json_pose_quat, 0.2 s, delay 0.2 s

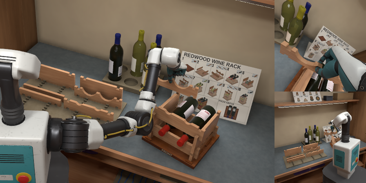R 539 -610 269, 4 -3 -100, 84 -53 5, 2, tips 15 34 124, 16 58 125, 7 44 65, -10 40 58, -21 39 55. Base. Camera -850 -251 1262, 79 -11 -61, -7 -99 10
{"arm": {"position": [0.539, -0.610, 0.269], "rotation": [0.021, 0.876, 0.482, 0.013], "gripper": 0.002, "thumb": [0.015, 0.034, 0.124], "index": [0.016, 0.058, 0.125], "middle": [0.007, 0.044, 0.065], "ring": [-0.010, 0.040, 0.058], "little": [-0.021, 0.039, 0.055]}, "base": [0.000, 0.000, 0.000]}

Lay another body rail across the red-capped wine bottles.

{"arm": {"position": [0.503, -0.708, 0.258], "rotation": [0.026, 0.897, 0.442, 0.012], "gripper": 0.000, "thumb": [0.016, 0.045, 0.121], "index": [0.018, 0.048, 0.122], "ring": [-0.010, 0.041, 0.058], "little": [-0.020, 0.039, 0.055]}}
